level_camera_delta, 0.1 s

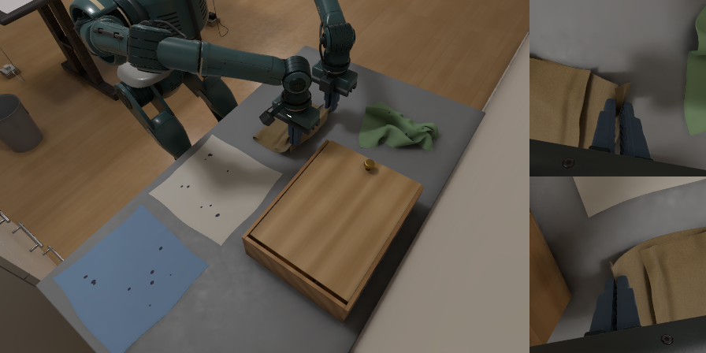R 38 685 619, 0 100 1, -76 -1 65, 2. L 144 684 744, 1 100 1, 77 0 -64, 7. Base. Camera 739, -5 80 59, 100 6 0

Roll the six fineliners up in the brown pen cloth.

R494492504500500500498 L495491503500500500501 B500500500
